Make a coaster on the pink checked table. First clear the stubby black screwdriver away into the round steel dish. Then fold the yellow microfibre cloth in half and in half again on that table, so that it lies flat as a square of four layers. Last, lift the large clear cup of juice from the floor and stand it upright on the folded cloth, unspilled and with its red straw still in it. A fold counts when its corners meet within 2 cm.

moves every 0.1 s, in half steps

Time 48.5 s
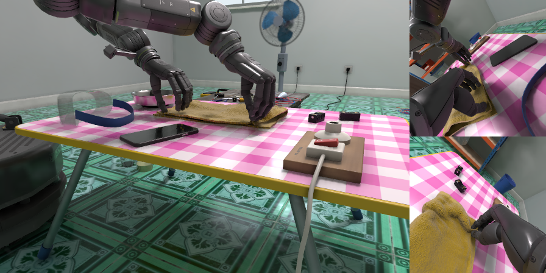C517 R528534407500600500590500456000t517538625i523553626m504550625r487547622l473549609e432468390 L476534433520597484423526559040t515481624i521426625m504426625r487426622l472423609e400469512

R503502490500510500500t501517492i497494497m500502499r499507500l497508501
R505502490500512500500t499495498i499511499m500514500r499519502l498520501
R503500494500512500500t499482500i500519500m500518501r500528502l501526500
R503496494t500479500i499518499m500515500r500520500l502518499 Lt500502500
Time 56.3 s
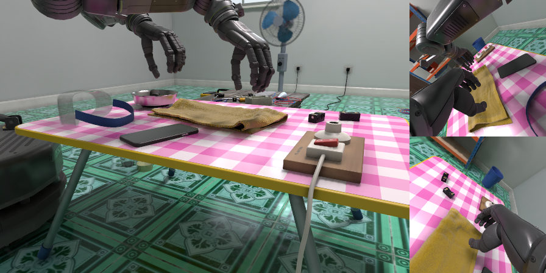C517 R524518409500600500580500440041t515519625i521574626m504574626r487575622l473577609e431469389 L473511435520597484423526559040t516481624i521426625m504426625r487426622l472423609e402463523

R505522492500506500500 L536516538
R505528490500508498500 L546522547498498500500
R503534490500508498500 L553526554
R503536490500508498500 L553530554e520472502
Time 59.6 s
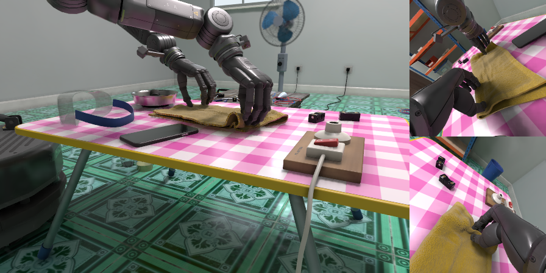C517 R526536406501600500576499434007t514530625i521551626m504552626r487549622l472551609e434466396 L492534454521597484423526558039t515480624i521426625m504426625r487426622l472423609e409455516

R492504499t501512497m500498499
Rt502524493i499490496m500497498
Rt504535487i498484493m500494496
R494504499t504536485i497482492m500492496 Lt499501501
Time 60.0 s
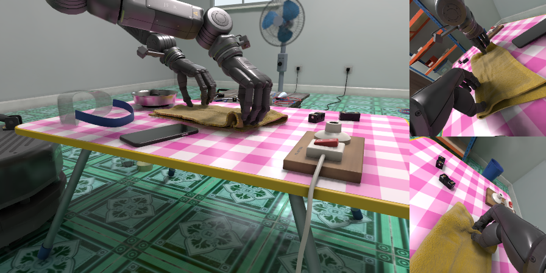C517 R526536406501600500575499434003t514533625i520551626m504552625r487548622l473549609e434466396 L492534454521597484423526558040t515480624i521426625m504426625r487426622l472423609e409455516

Rt505535484i498481491
R494504499t505535484m501492496
R494504501i498481491 Lt499502500
R492504501t505535484
hold
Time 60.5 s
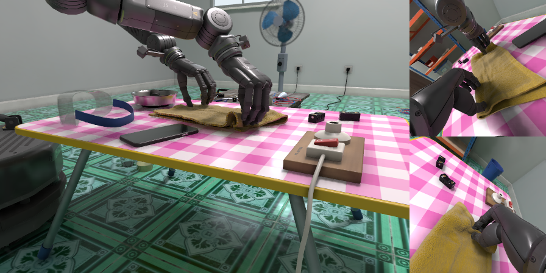C517 R526536406501600500575499434003t514534625i521551626m503552625r487548622l473549609e434466396 L492534454521597484423526558040t515481625i521426625m504426625r487426622l472423609e409455516

R492504501
hold
R492506503
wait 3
L494482499
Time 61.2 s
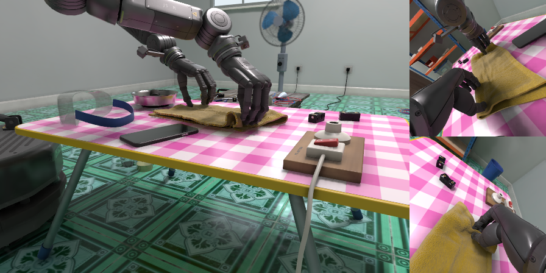C517 R525536406501600500575499434003t514534625i521551626m503552625r487548622l473549609e434467396 L493534454521596484423526558040t515481625i521426625m504426625r487426622l472423609e409455516

L494466495
R492504501 L488450481t500502499
L480448464t501500499
L471464445t501499500
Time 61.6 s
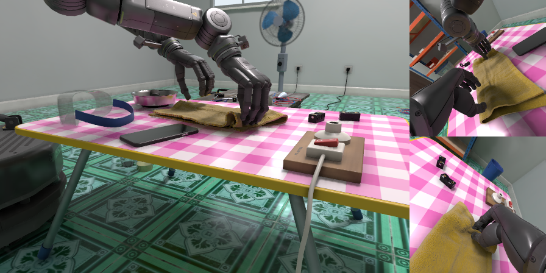C517 R525536406501600500576499434003t514534625i521551626m503552625r487548622l473549609e433467396 L491526451521596484423526558041t515482624i521426625m504426625r487426622l472423609e407457520

L468484435
L463496426e492526463
L463500428
L463502428
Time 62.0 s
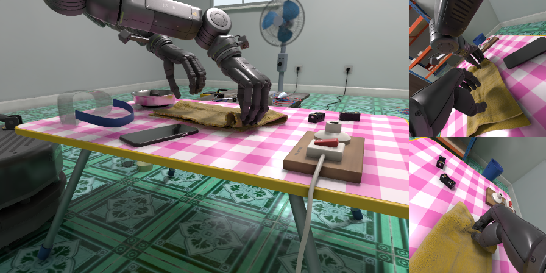C517 R525536406501600500576499434003t514534625i521551626m503552625r487548622l473549609e433467396 L485525439521596484423526558040t515481624i521426625m504426625r487426622l472423609e404463515

L467510432
L475520453
L484532474
L493530493
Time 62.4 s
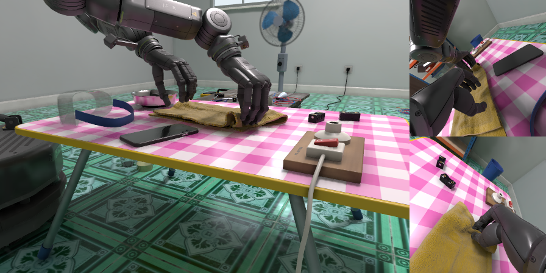C517 R525536406501600500576499434003t514534625i521551626m503552625r487548622l473549609e433467396 L479529427521596484423526558040t515481624i521426625m504426625r487426622l472423609e402468507

L496524500
L494516503
L491512505
L489506509
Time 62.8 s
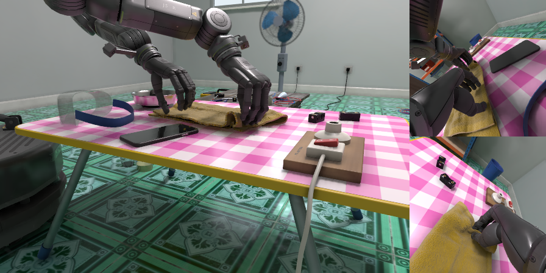C517 R525536406501600500576499434003t514534625i521551626m503552625r487548622l473549609e433467396 L478533427521596484423526558040t515481624i521426625m504426625r487426622l472423609e400469506

L487500511
L483498512
L485498513
L489500507
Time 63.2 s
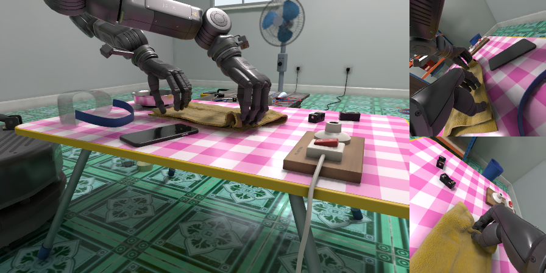C517 R525536406501600500576499434003t514534625i521551626m503552625r487548622l473549609e433467396 L476533429521596484423526558040t515480624i521426625m504426625r487426622l472423609e398471509

hold
hold
hold
L496498502502500500500
L491500505
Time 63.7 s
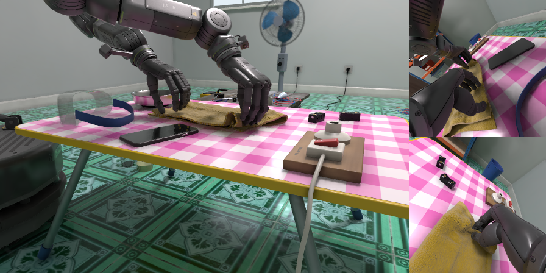C517 R525536406501600500576499434003t514534625i521551626m503552625r487548622l473549609e433467396 L475534430521597485423526558039t515480624i521426625m504426625r487426622l472423609e398471509

L487500507
L485500509t499501500
L485498507t499502500
L487498507
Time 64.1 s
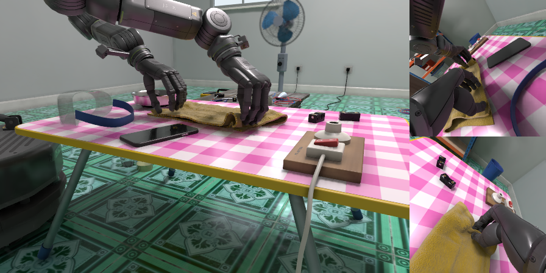C517 R525536406501600500576499434003t514534625i521551626m503552625r487548622l473549609e433467396 L472534431521597485423526558039t514480624i521426625m504426625r487426622l472423609e396473512

Lt500503500
hold
L498498500500502500500
hold
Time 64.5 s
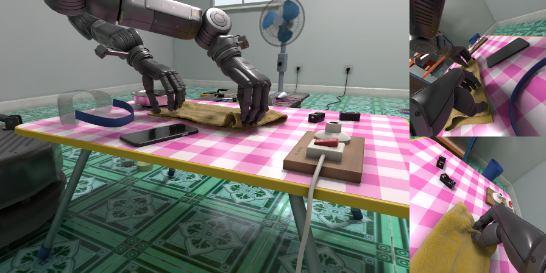C517 R525536406501600500576499434003t514534625i521551626m503552625r487548622l473549609e433467396 L472534432521597485423526558040t514480624i521426625m504426625r487426622l472423609e395473512

Lt501502500
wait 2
L498490502
L498480502
L496464504498498502500
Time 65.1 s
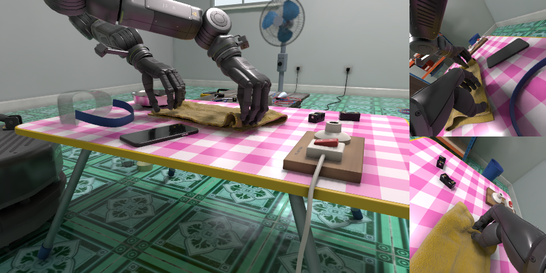C517 R525536406501600500576499434003t514534625i521551626m503552625r487548622l473549609e433467396 L472532432521597485423526559041t515482624i521426625m504426625r487426622l472423609e396472513

L493450505t500500501e508486525
L491450509t500499500e507486527
L489460507e506488523
L491478505
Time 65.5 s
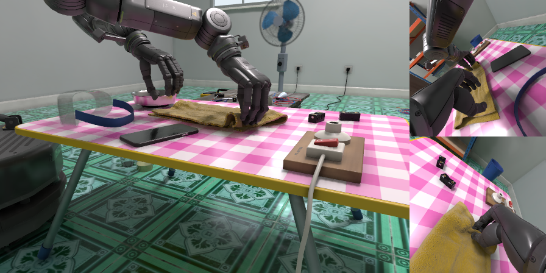C517 R525536406501600500576499434003t514534625i521551626m503552625r487547622l473549609e433467396 L470524433520597484423525558040t515481624i521426625m504426625r487426622l472423609e397470518

hold
hold
hold
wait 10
L506512497
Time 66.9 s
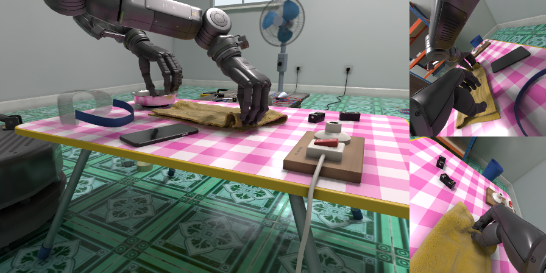C517 R525536406501600500576499434003t514534625i521551626m503552625r487547622l473549609e433467396 L470523433520597484423525558040t515481624i521426625m504426625r487426622l472423609e397470519

L515528491500500498500
L521540488
L521542488
L515536491
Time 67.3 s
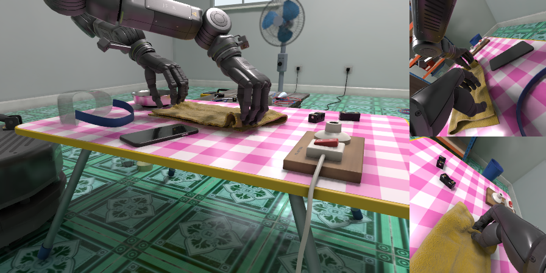C517 R525536406501600500576499434003t514534625i521551626m503552625r487547622l473549609e433467396 L474531431521597484423526558040t515481624i521426625m504426625r487426622l472423609e398471513

L506528497
hold
L498504500
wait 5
L500500500
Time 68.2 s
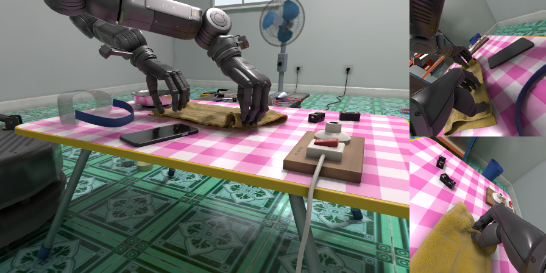C517 R525536406501600500576499434003t514534625i521551626m503552625r487547622l473549609e433467396 L475534431521597484423526558040t515481624i521426625m504426625r487426622l472423609e397472510

hold
L498500500t499500500
L494500503t499500501
L491502505
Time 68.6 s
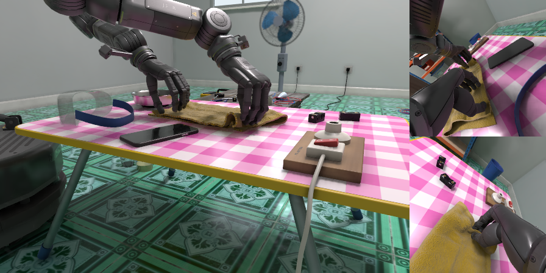C517 R525536406501600500576499434003t514534625i521551626m503552625r487547622l473549609e433467396 L474534431521597484423526558039t514480624i521426625m504426625r487426622l472423609e397472510

L491502507
L489502507
L489502509t501504500
L489502509
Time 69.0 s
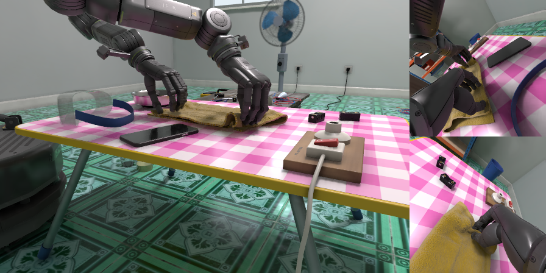C517 R525536406501600500576499434003t514534625i521551626m503552625r487547622l473549609e433467396 L473534432521597484423526558036t514477624i521426625m504426625r487426622l472423609e396473512

L489502509t501506500
L489504507
L489504507t501507501
L491504507t501507501
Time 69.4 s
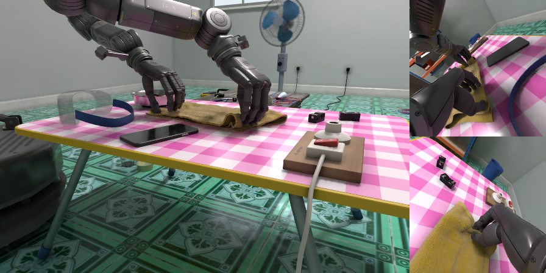C517 R525536407501600500576499434003t514534625i521551626m503552625r487547622l473549609e433467396 L471535433521596484423526558036t515477624i521426625m504426625r487426622l472423609e395473513

Lt501508501
Lt501509501
Lt500510501
Lt500511501
hold
L495502506t501512501
L491500507
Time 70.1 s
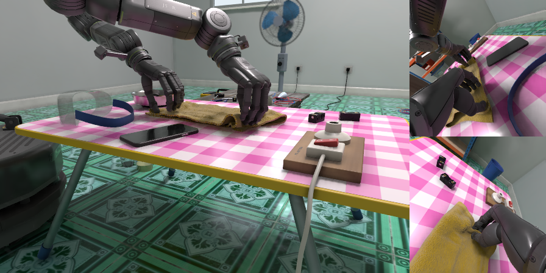C517 R525536407501600500576499434003t514534625i521551626m503552625r487547622l473549609e433467396 L471534433521596484423526558039t515479624i521426625m504426625r487426622l472423609e394474514

L489500509t501512501
L489500509
L489500509
L487500509
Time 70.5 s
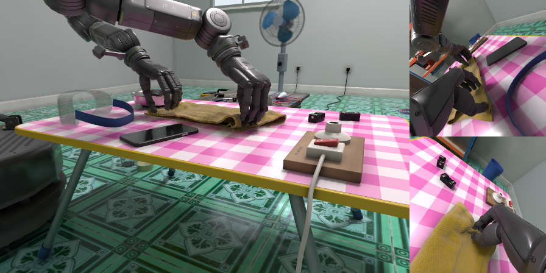C517 R525536407501600500576499434003t514534625i521551626m503552625r487547622l473549609e433467396 L469534434521596484423526558042t515483625i521426625m504426625r487426622l472423609e393474516

L487500511
L487500511t500507500
L487500509t500506500
L489500509t500504500
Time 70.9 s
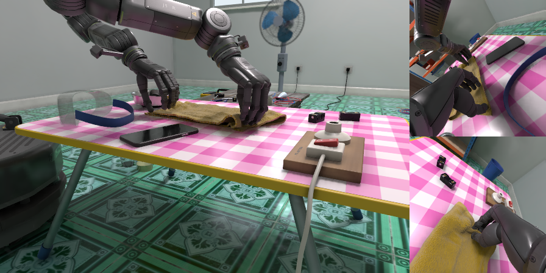C517 R525536407501600500576499434003t514534625i521551626m503552625r487547622l473549609e433467396 L467534436521597484423526558044t515485625i521426625m504426625r487426622l472423609e391475518

L491494507t500503500
L493484505t500502500
L498466500t500497500
L500454498t500494499
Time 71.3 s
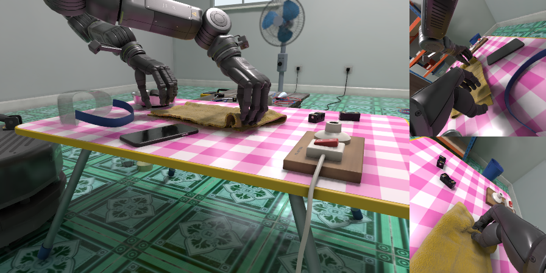C517 R525536407501600500576499434003t514534625i521551626m503552625r487547622l473549609e433467396 L466530437521597484423526558045t515486625i521426625m504426625r487426622l472423609e391475520

L502450498
L502454498t500497500
L502464498
L502476498t500499500
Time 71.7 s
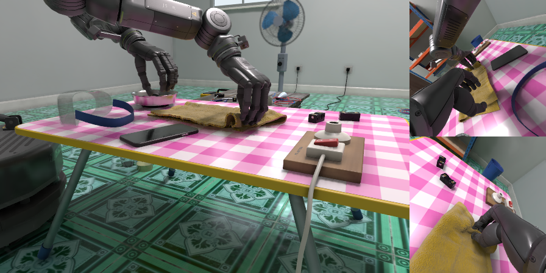C517 R525536407501600500575499434003t514534625i521551626m503552625r487547622l473549609e433467396 L467522436521597484423526558041t515481624i521426625m504426625r487426622l472423609e393472522

L500488498500502500500
hold
hold
hold
L498510498
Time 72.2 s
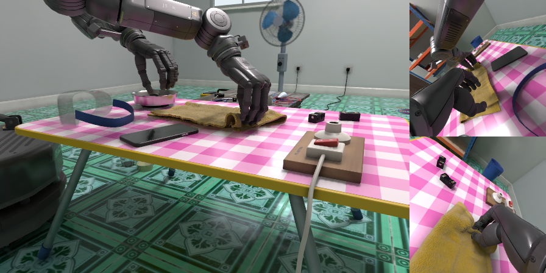C517 R525536407501600500576499434003t514534625i521551626m503552625r487547622l473549609e433467396 L467521436521597484423526559040t516481624i521426625m504426625r487426622l472423609e394472523

L498524496
L497538494e496510483
L499544494500498500500e494512479
L499542494e494512479
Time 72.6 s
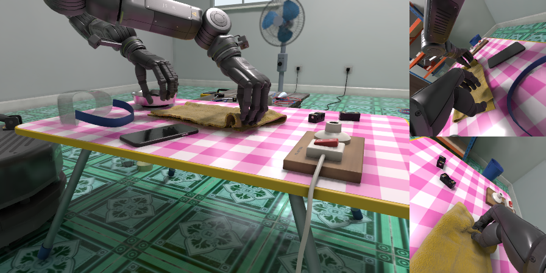C517 R525536407501600500576499434003t514534625i521551626m503552625r487547622l473549609e433467396 L467529435521597485423526558040t516481624i521426625m504426625r487426622l472423609e392473520

L499536494
L498528498
L498520500
L500510500
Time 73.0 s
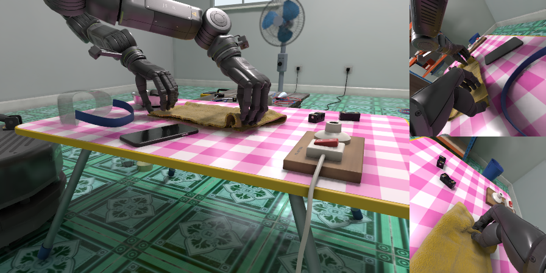C517 R525536407501600500576499434003t514534625i521551626m503552625r487547622l473549609e433467396 L467535434521597485423526558040t515481624i521426625m504426625r487426622l472423609e391475517

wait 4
Lt499500500
hold
hold
L500500500
L502500498t500500501
L505500494
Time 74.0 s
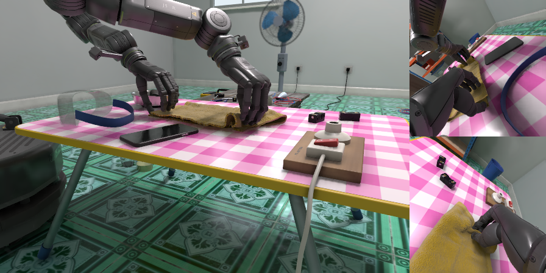C517 R525536407501600500576499434003t514534625i521551626m503552625r487547622l473549609e433467396 L467535434521597484423526558040t515481625i521426625m504426625r487426622l472423609e391475516

L507500493
L507500493
L507498493
L507498493
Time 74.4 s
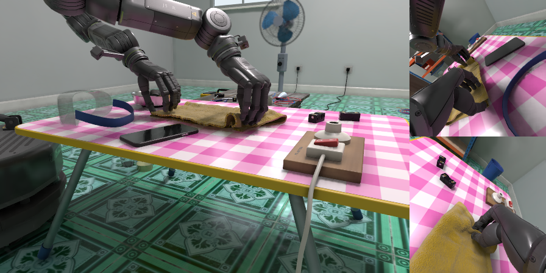C517 R525536407501600500576499434003t514534625i521551626m503552625r487547622l473549609e433467396 L469535432521597485423526558040t515481625i521426625m504426625r487426622l472423609e393475514

L507498491
L509498491
L509496493t501500499
L505496494
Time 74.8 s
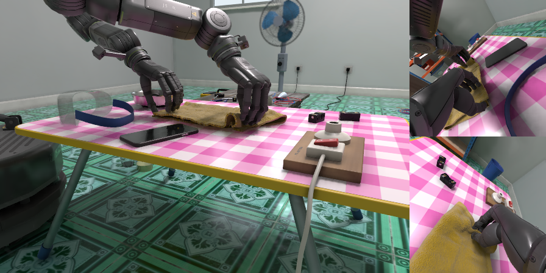C517 R525536407501600500576499434003t514534625i521551626m503552625r487547622l473549609e433467396 L470534431521597485423526558040t515481624i521426625m504426625r487426622l472423609e394474512

hold
L500498498
hold
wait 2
L498494500
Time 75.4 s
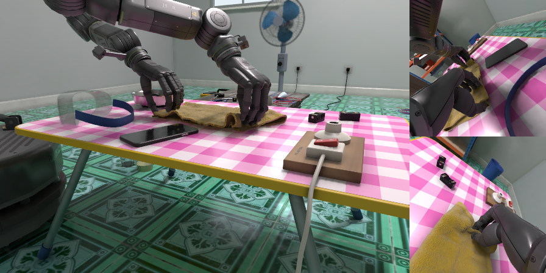C517 R525536407501600500576499434003t514534625i521551626m503552625r487547622l473549609e433467396 L471534430521597484423526558040t515481624i521426625m504426625r487426622l472423609e394474511

L498492500
L500486502
L500482502
L496472504
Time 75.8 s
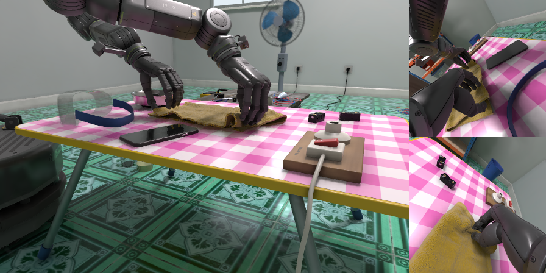C517 R525536407501600500576499434003t514534625i521551626m503552625r487547622l473549609e433467396 L471532430521597484423526558040t515481624i521426625m504426625r487426622l472423609e395474512

L491464505
L489456509
L487454511
L485458511
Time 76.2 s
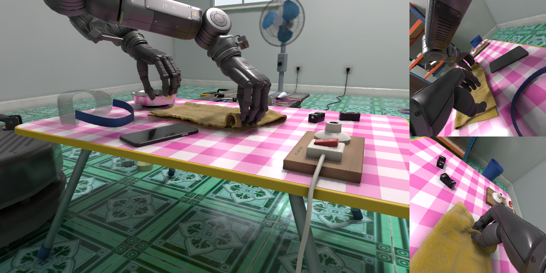C517 R525536407501600500576499434003t514534625i521551626m503552625r487547622l473549609e433467396 L469523432521597484423526558040t515481624i521426625m504426625r487426622l472423609e394473517

L485470511
L489482505
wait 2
L500498500
hold
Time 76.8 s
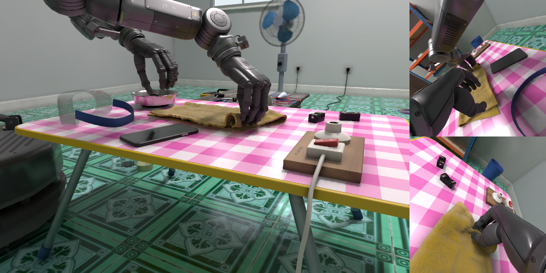C517 R525536407501600500576499434003t514534625i521551626m503552625r487547622l473549609e433467396 L467521433521597485423526558040t515481624i521426625m504426625r487426622l472423609e394472520

hold
R490488503
R485470507
R481450510
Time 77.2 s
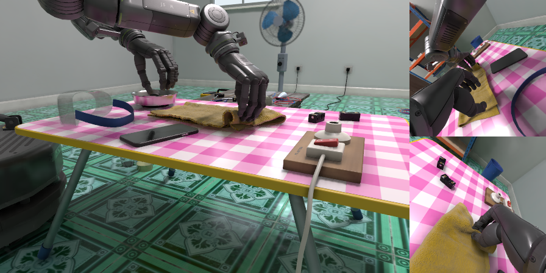C517 R524534407500600500575500434003t514534625i521551626m503552625r487547622l473549609e432469395 L467521433521597484423526558040t515481624i521426625m504426625r487426622l472423609e394472520

R480438514
R479442514
R481454512
R487472507
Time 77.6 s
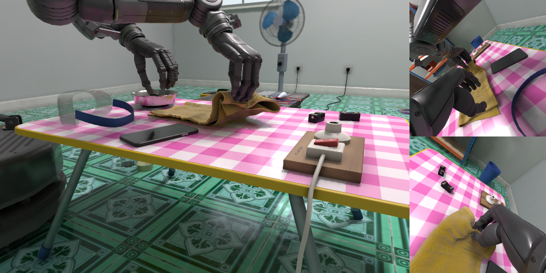C517 R520523410501600500575499434003t514534625i521551626m503552625r487547622l473549609e429472391 L467521433521597484423526558040t515481624i521426625m504426625r487426622l472423609e394472520

hold
hold
hold
R502500498 L511508495
R504502496 L521520490
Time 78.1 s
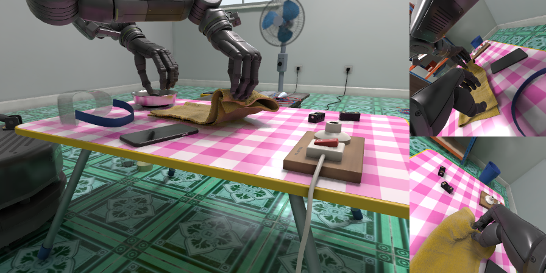C517 R520522410500600500575500434003t514534625i521551626m503552625r487547622l473549609e429472391 L468521433521597484423526558040t515481624i521426625m504426625r487426622l472423609e394472519

R509504493 L531530487
R509506493 L536536485
R509506491 L536538485
R509506493 L529538487e520488458
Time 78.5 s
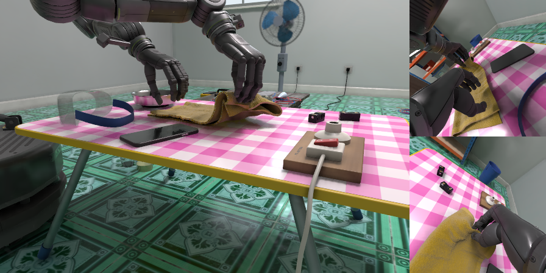C517 R522524408500600500575500434003t514534625i521551626m503552625r487547622l473549609e430470392 L475528430520597484423526558040t515481624i521426625m504426625r487426622l472423609e398471511

R507502495 L519532492e517488470
R504500496 L510522497e512490481
hold
L500500500
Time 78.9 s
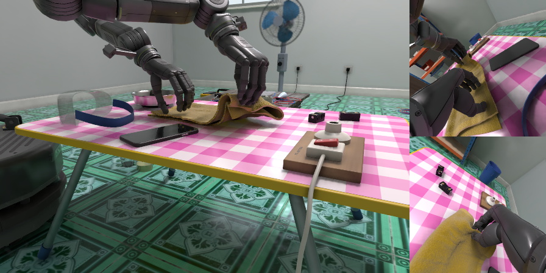C517 R523525407500600500575500434003t514534625i521551626m503552625r487547622l473549609e431470392 L478534429521597485423526558040t515481624i521426625m504426625r487426622l472423609e400470507

L498498500t499500500
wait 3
Lt500500501
L498500500
L496502502
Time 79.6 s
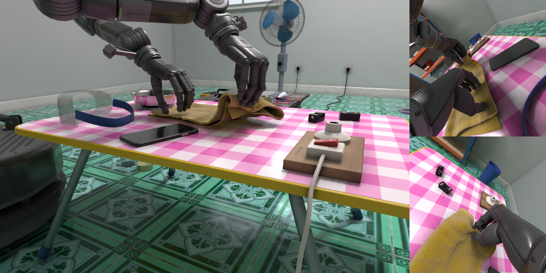C517 R523525407500600500575500434003t514534625i521551626m503552625r487547622l473549609e431470392 L478534429521597484423526558040t515481625i521426625m504426625r487426622l472423609e400470507

L494502503
L491500505
L489500507
L487502509t500502500
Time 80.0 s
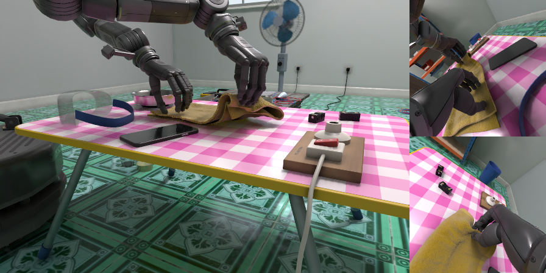C517 R523525407500600500575500434003t514534625i521551626m503552625r487547622l473549609e431470392 L476534429521597484423526558038t515479625i521426625m504426625r487426622l472423609e399470508

L487502511
L485502511t500504500
L485504511
L485504511t500505500
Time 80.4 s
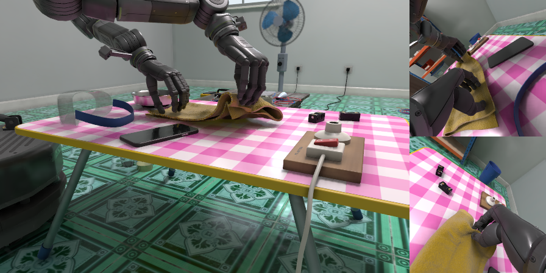C517 R523525407500600500575500434003t514534625i521551626m503552625r487547622l473549609e431470392 L474535431521597484423526558036t515477624i521426625m504426625r487426622l472423609e397472511

L485504511t500506500
L485504511
L487504511t500508501
L489504509
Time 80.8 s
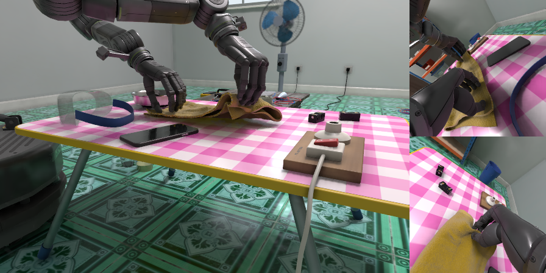C517 R523525407500600500575500434003t514534625i521551626m503552625r487547622l473549609e431470392 L472535433521597484423526558036t515477623i521426625m504426625r487426622l472423609e395473513

L489504507t500509501
Lt500510501
hold
Lt501511501
Lt501512501
hold
R493492505 Lt501513501
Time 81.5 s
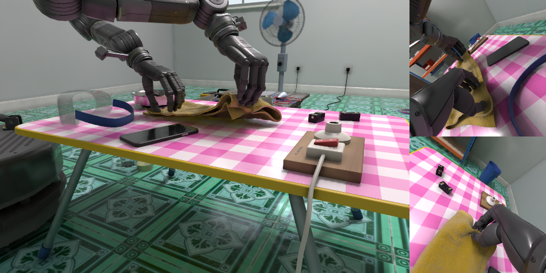C517 R523525407500600500575500434003t514534625i521551626m503552625r487547622l473549609e431470392 L471535433521596484423526558037t515478624i521426625m504426625r487426622l472423609e395473514

R483486512 Lt501513502
R476482518500498498500
R474482518
R481488512
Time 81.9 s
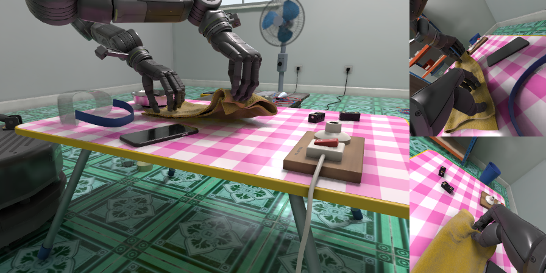C517 R520522410501600500576499435003t514534625i521551626m503552625r487547622l473549609e428472391 L471534433521596484423526558041t515482625i521426625m504426625r487426622l472423609e395473514

R491492507
hold
hold
hold
L495496506t501499500i500503500m500503500r500504500l500504500
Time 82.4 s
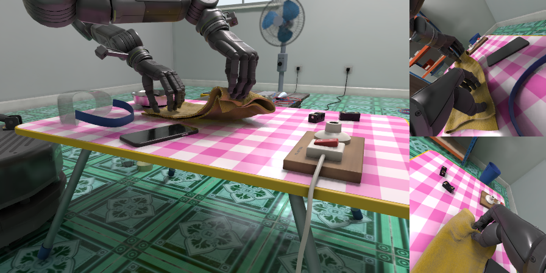C517 R519522411501600500576499435003t514534625i521551626m503552625r487547622l473549609e428473391 L471534433521597484423526558041t515482625i521426625m504426625r487426622l472423609e395473514

L493484507502500500500t500495499i500504500m500504500r500505500l500506500
L487474507506500505500t500494499i500504500m500504500r500505500
R498494500 L483470506509500511500t500495499i500504500m500504500r500504500l500504500
L479476508512502519500t500496500i500504500m500504500
